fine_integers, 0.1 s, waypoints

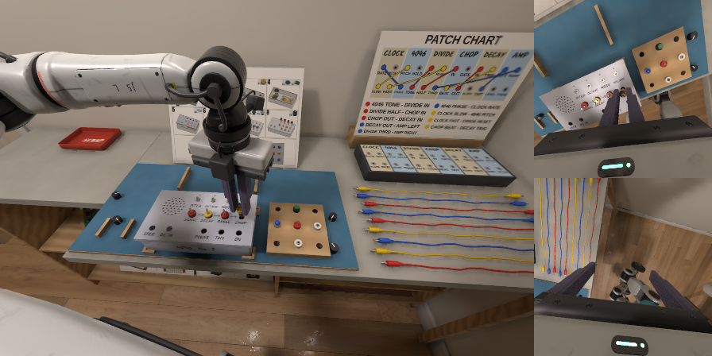R 300 -386 254, 0 0 -100, -94 -33 0, 128. L 386 160 108, 0 0 -100, -2 -100 0, 16. Base. Camera 148 25 456, 68 21 -70, 30 -95 0
30034,-38579,25414,-25580,18211,31,12800,38646,15958,10780,31379,-248,-5,1640,0,0,0

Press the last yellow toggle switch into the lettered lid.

30119,-38636,25409,-25623,18199,93,12800,38616,15869,10609,31397,-279,-2,40,28,-1,4
